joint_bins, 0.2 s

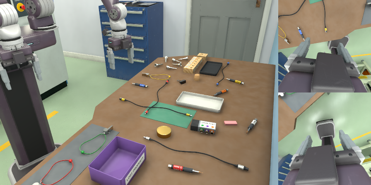R joints -24 29 14 105 0 32 24, 412 -33 245, 0 0 -100, 0 -100 0, 94. L joints 28 36 19 94 0 31 -28, 427 380 199, 0 0 -100, 0 -100 0, 94. Torso joints 802. Base. Camera 1250 -178 577, -69 54 -48, 64 77 -5

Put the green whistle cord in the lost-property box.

127 130 127 126 128 129 129 255 128 130 127 126 128 129 127 255 128 132 133 131
